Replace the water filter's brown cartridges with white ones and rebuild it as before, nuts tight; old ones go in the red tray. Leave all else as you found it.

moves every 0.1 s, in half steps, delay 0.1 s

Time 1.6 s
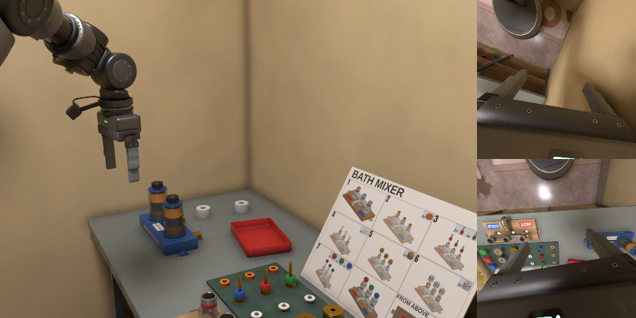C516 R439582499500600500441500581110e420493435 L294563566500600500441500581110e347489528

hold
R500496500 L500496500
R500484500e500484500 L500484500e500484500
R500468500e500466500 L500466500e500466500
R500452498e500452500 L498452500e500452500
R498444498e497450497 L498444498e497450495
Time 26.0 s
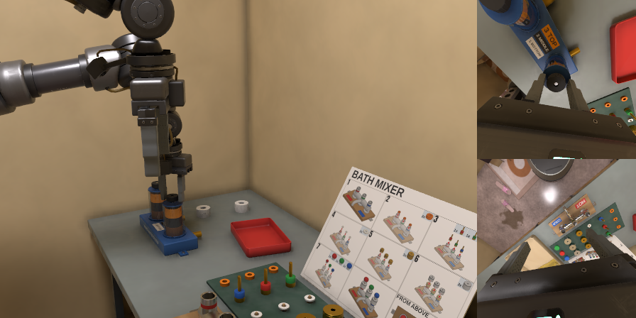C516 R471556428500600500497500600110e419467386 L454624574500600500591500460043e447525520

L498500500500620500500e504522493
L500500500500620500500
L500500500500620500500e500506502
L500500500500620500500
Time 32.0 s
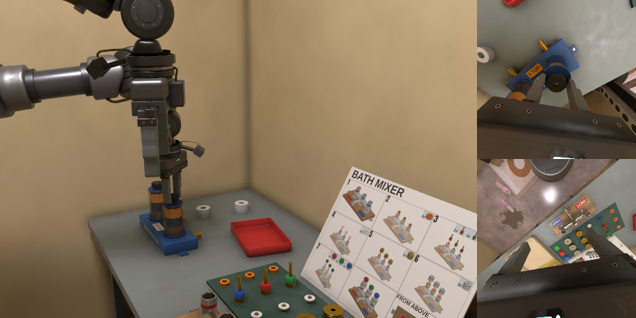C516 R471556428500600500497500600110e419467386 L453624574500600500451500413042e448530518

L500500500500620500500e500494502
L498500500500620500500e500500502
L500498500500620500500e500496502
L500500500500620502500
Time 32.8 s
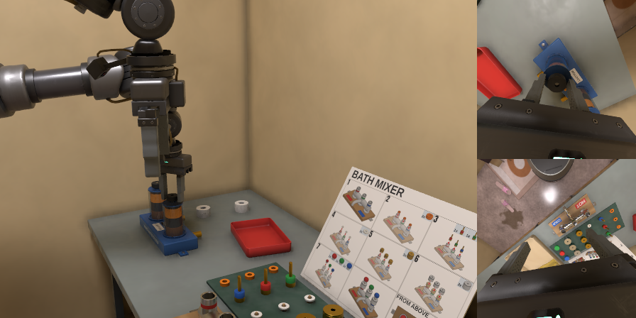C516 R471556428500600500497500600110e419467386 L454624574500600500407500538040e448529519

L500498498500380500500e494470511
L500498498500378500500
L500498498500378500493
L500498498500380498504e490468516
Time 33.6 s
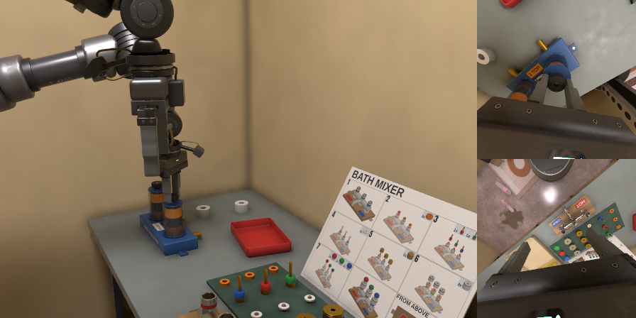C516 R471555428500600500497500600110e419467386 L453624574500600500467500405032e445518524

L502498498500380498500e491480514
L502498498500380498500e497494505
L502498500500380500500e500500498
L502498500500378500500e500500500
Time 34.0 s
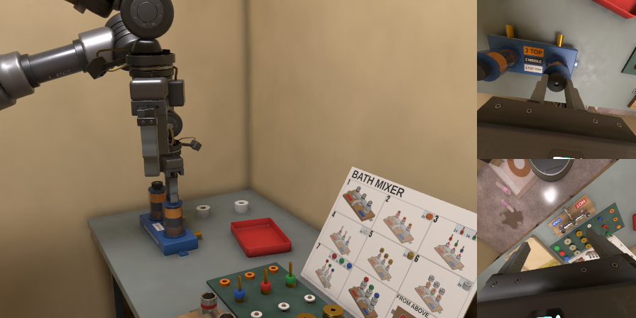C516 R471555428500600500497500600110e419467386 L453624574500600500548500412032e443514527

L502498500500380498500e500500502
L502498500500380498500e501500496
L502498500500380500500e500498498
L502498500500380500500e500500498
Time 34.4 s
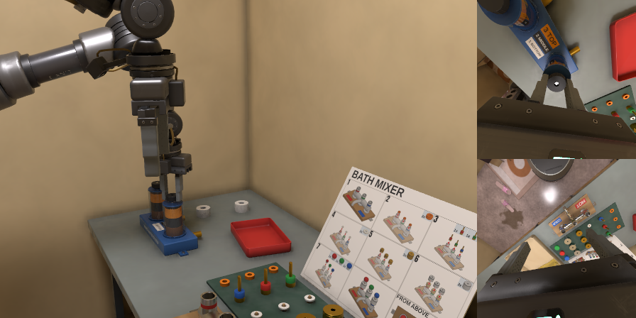C516 R471556428500600500497500600110e419467386 L453624573500600500597500477032e443514527

L502498500500380500500
L500498500500380500500e498496502
L500498500500380500500e501500496
L500498500500380500500e500500498
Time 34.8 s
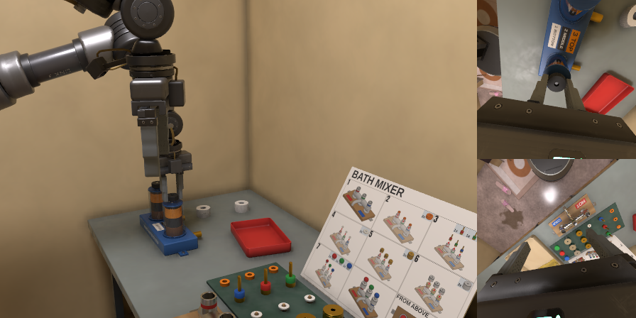C516 R471556428500600500497500600110e419467386 L453624574500600500582500557032e443513527

L500498500500388500500
L500498500500428500500
L500498500500470500500
hold
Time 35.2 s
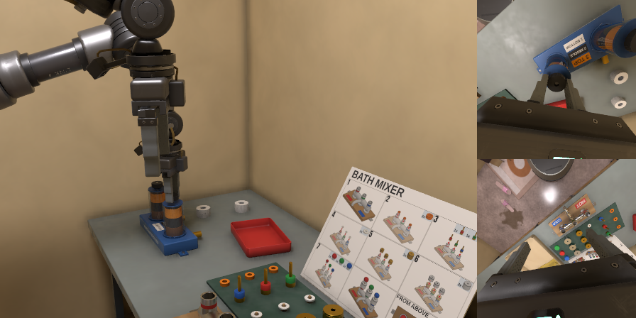C516 R471555428500600500497500600110e419467386 L454624574500600500525500597032e442512528

hold
L498498500500544500510
L498498500500590500500
L500498500502614500500
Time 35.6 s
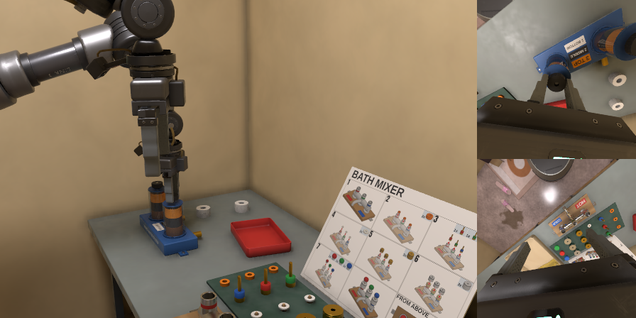C516 R471556428500600500497500600110e419467386 L454624574500600500531500595036e442513528

L500500498500614500500
L500500498500616500500
L500500500500614500500
L500500502500616500500
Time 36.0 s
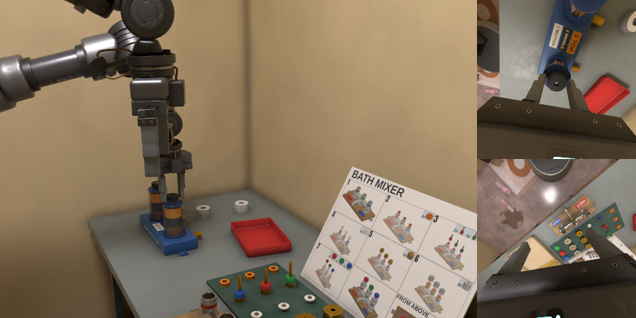C516 R471556428500600500497500600110e419467386 L454624573500600500590500544042e445518524

L498500500500614500500
L500500500500614500500
L500500500500616500500e506524489
L500500500500616500500
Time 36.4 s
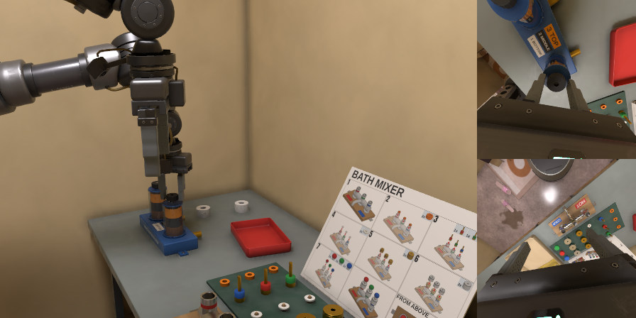C516 R471556428500600500497500600110e419467386 L453624574500600500594500467042e447524520

L498500500500616500500
L498500500500616500500
L500500500500616500500e501508496
L500500498500614500500
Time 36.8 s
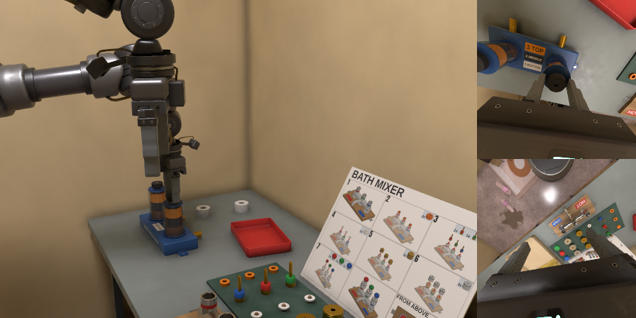C516 R471556428500600500497500600110e419467386 L453624574500600500540500408042e448530518

L500498500500614500500e500500502
L498498500500616500500e499496504
L500500500500616500500e499496506
L500502498500616500500e500498502
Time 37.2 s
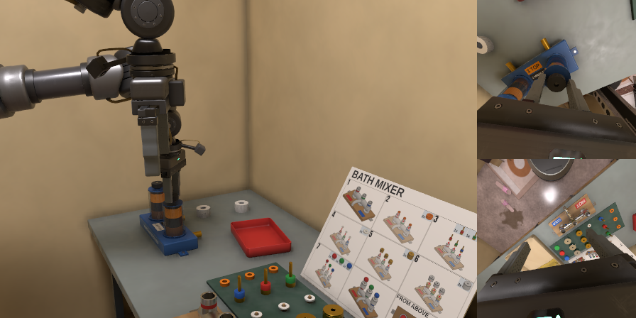C516 R471555428500600500497500600110e419467386 L454624574500600500462500407042e448530518

L500500500500614500500
L500500500500614500500e500500500
L498500500500602500484
L500498500500526500500e497486505
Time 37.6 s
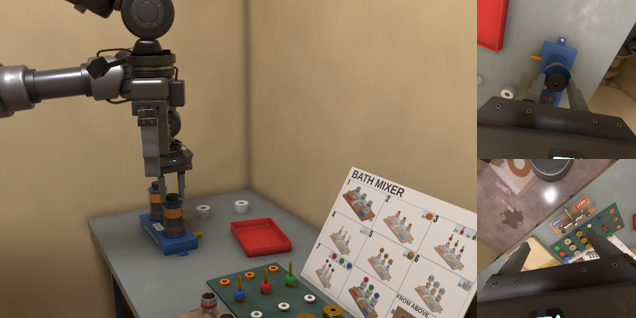C516 R471556428500600500497500600110e419467386 L453624574500600500407500463042e448530518

L498498500500444500500
L500498500500394500500
L500498500500384500500
L500498500500384500493
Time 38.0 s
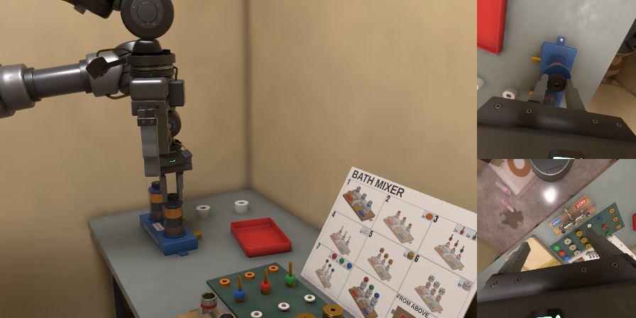C516 R471555428500600500497500600110e419467386 L453624574500600500415500448032e448527519

L500498500500384500504
L500498500500384500500e493468515
L500498500500384500500
L500498500500386500500
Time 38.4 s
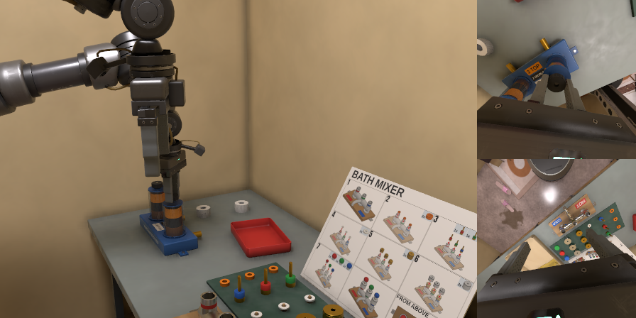C516 R471556428500600500497500600110e419467386 L453624574500600500479500402032e446522522

L500498500500384500500
L500498500500384500500e488470518
L500498498500384500500
L500498498500384500500
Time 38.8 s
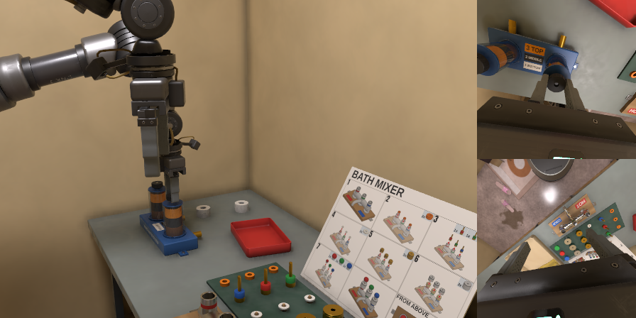C516 R471556428500600500497500600110e419467385 L453624574500600500556500417032e444516525

L500498498500386500500e494488507
L500498498500384500500e500502498
L500498498500386500500
L500498498500384500500e500500500
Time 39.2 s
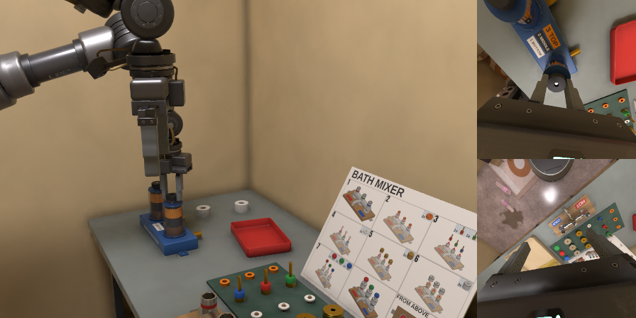C516 R471556428500600500497500600110e419467386 L453624574500600500599500483032e443514527

L500498498500384500500e500498498
L500496500500386500500e503504497
L500496500500386500500
L500496500500384500500e498494500
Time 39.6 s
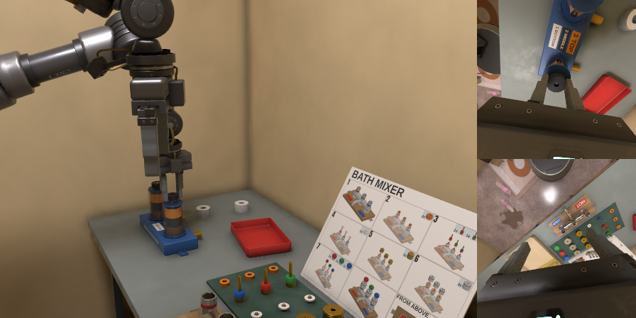C516 R471555428500600500497500600110e419467386 L453623574500600500581500559032e443513527

L500496500500390500500
L500496500500428500500
L500498500500470500500
hold
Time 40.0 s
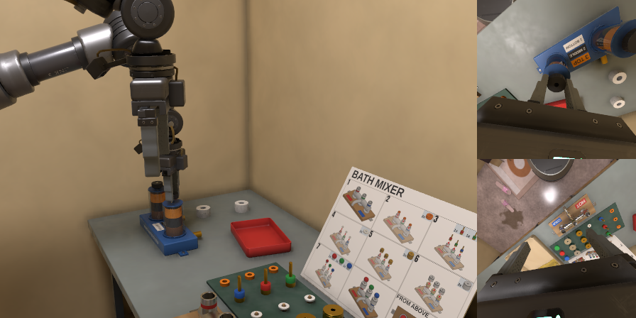C516 R471556428500600500497500600110e419467385 L454623574500600500524500597032e442511528

hold
hold
L500484498
L498468498
L491454496
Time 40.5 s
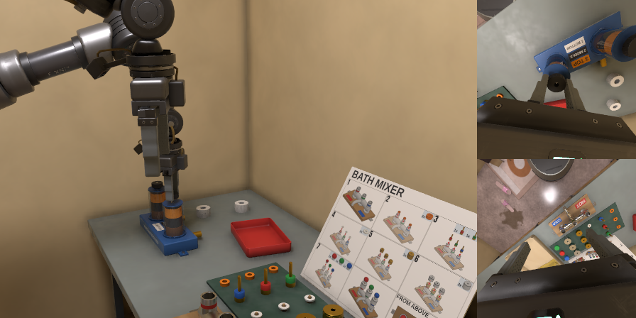C516 R471556428500600500497500600110e419467386 L454622574500600500522500598032e442511528

L481456492
L477470491500506500500
L475494491500514500500
L466522487500520500500
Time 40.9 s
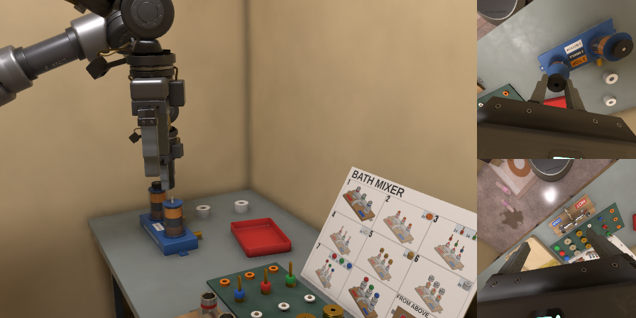C516 R471555428500600500497500600110e419467386 L451614572500600500523500597032e440504525

L451544481500526500500
L434560473500532500500
L425568469500534500500
L425570469500534500500
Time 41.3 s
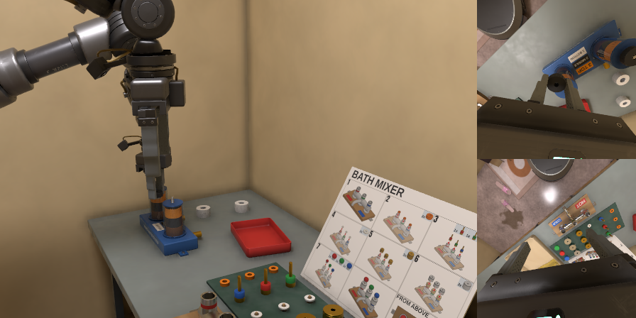C516 R471556428500600500497500600110e419467386 L441622569500600500540500592032e443509523

L432568473500534500500
L449558479500528502500
L468552487500522502500
L481562492500522500500e511578496
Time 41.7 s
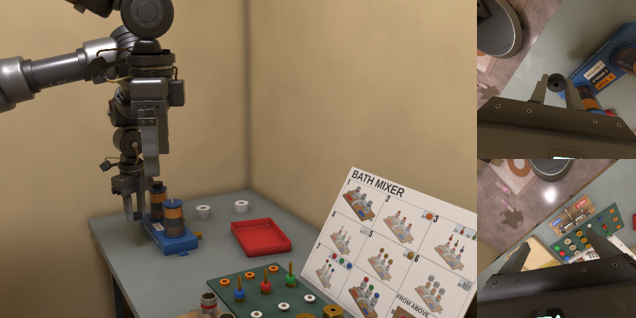C516 R471555428500600500497500600110e419467386 L428635563500600500560500580032e446521524

L487580495500524500500e512602490
L491584496500526500500e511610480
L498574498500522500500e504592482
L498554500500514498500e501564488
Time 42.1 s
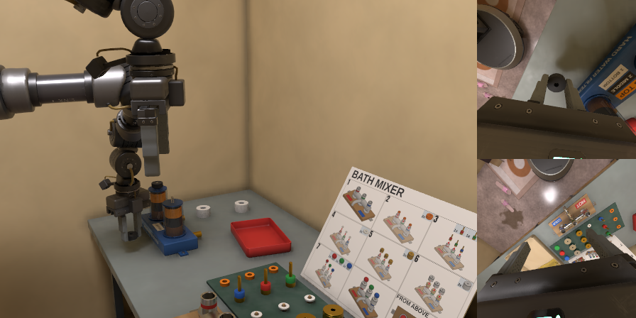C516 R471555428500600500497500600110e419466385 L425650562500600500572500569032e448539522

L500534500500506498500e498534498
hold
L500504500
L500500500500500500500
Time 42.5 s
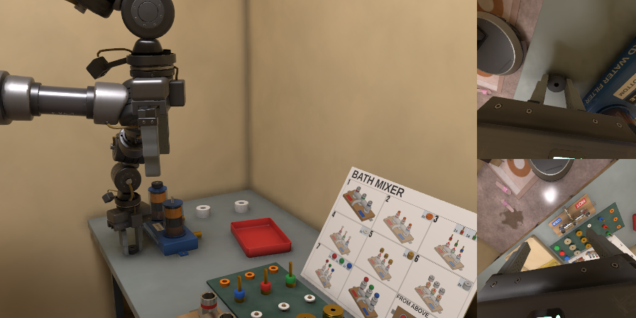C516 R471555428500600500497500600110e419467386 L425658562500600500576500564032e448548521

L500500500
hold
L498498500500500500514
hold
hold
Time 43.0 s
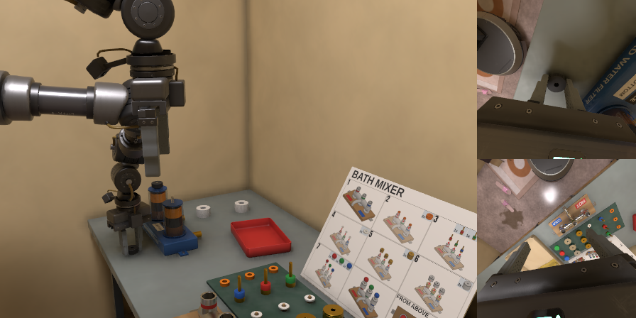C516 R471556428500600500497500600110e419467386 L425658562500600500577500564034e448548521

L500500500
L500492500500502500500
L500478500500504500500
L500454500500508500500
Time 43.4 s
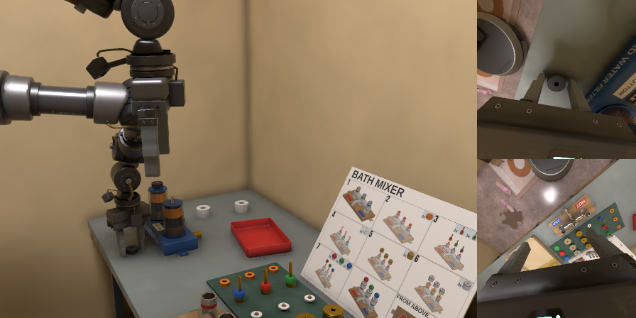C516 R471556428500600500497500600110e419467386 L425657562500600500577500564046e448548521

L500428500500514500500
L504404501500518500500
L510392502500522500500
L523392507500524500530
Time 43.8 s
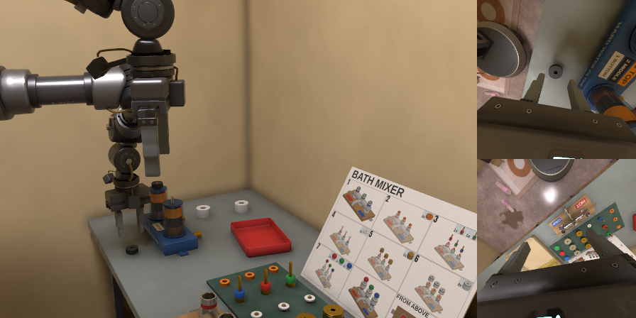C516 R471556428500600500497500600110e419467386 L425641562500600500583500556046e448538520

L538398514500524500500
L549410521500522502500
L554428524500520502500
L549450521500516500500
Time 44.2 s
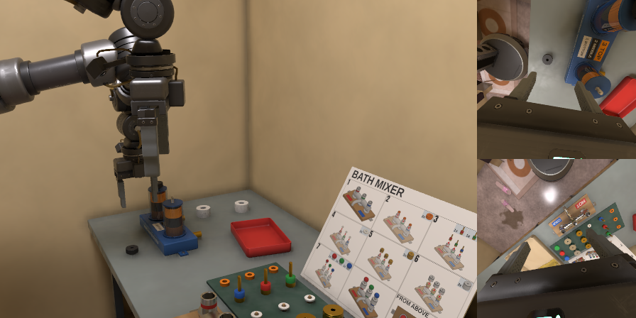C516 R471556428500600500497500600110e419467386 L433622565500600500591500542076e447521516

L539468517500510500500
L536478514500510500500
L545478518500514500500
L553482520500516500500
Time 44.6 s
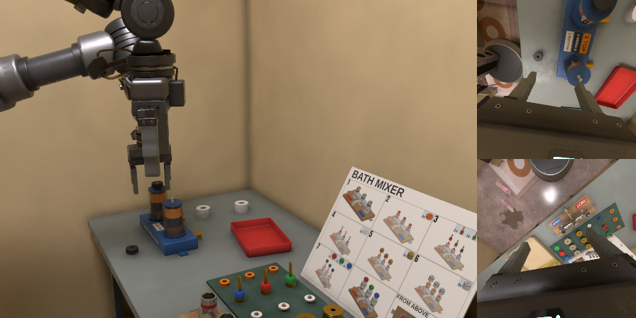C516 R471556428500600500497500600110e419467386 L442615569500600500594500533076e446515515

L549496519500518500500
L541522517500518500500
L533550515500522498500
L524574511500522498500e507554524
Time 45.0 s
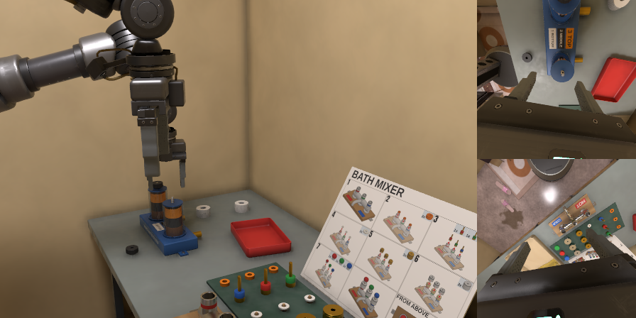C516 R471556428500600500497500600110e419467385 L451616573499600500598501521076e446516518

L513588507500520498500
L504582501500516500500
L500562498500512500500
L500536498500508498500
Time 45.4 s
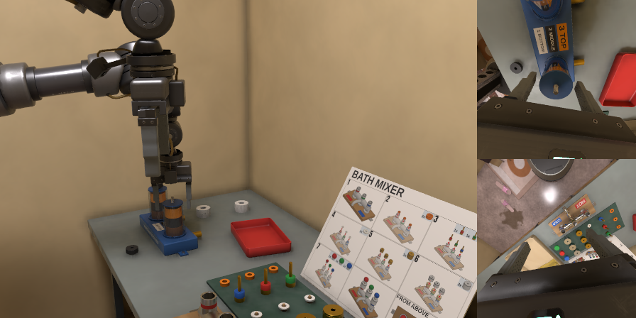C516 R471556428500600500497500600110e419466385 L454633574499600500600501508076e447529522

hold
L498502500
hold
hold
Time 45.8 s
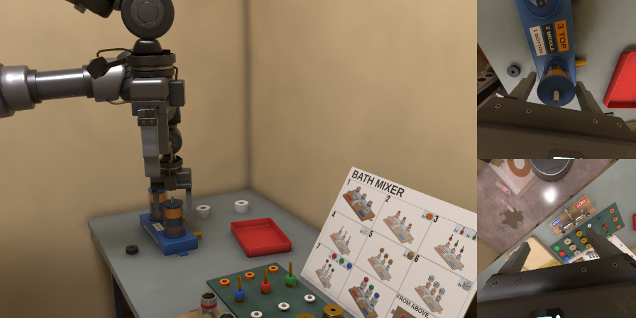C516 R471556428500600500497500600110e419466385 L453636574500600500600500505076e448532523

L500498500500500500477
hold
hold
hold
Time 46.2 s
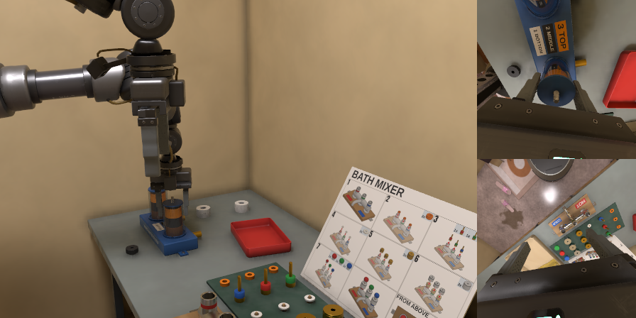C516 R471556428500600500497500600110e419466386 L453636574500600500600500505058e448532522

L500498500
L500484500
L500466500500500500495
L500438500
L498414498
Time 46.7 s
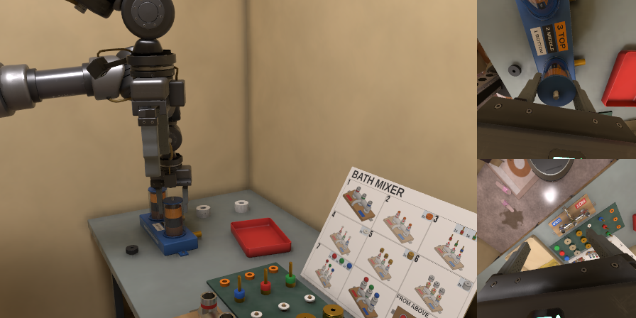C516 R471556428500600500497500600110e419466386 L454633574501600500600499505057e447530522

L500394498
L500388498
L501392496
L506402493
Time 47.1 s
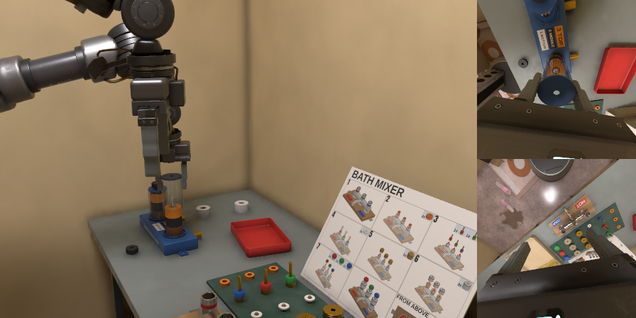C516 R471556428500600500497500600110e419466386 L454613574501600500600499505057e446516519

L511432486
L516460483500504502500
L519488478500510502500
L524506474500520500500
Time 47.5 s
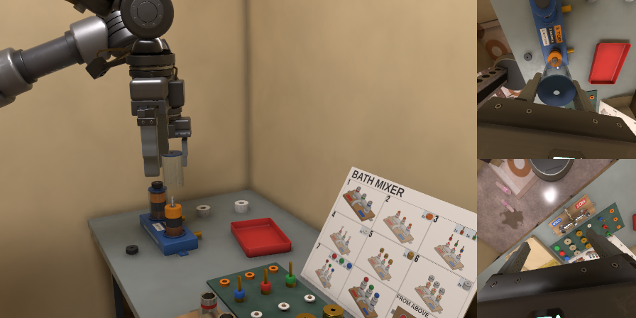C516 R471555428500600500497500600110e419466386 L455598571500600500600500504057e443506515

L535534463500528500500
L546558451500532500500
L551576444500534500500
L552582442500534500500
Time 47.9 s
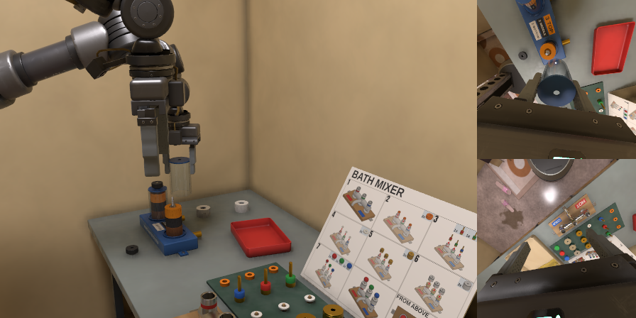C516 R471555428500600500497500600110e419466386 L462604564500600500599500487057e446511510

L551584444500532498500
L546578451500530498500
L533564462500524498500
L522550474500520500500
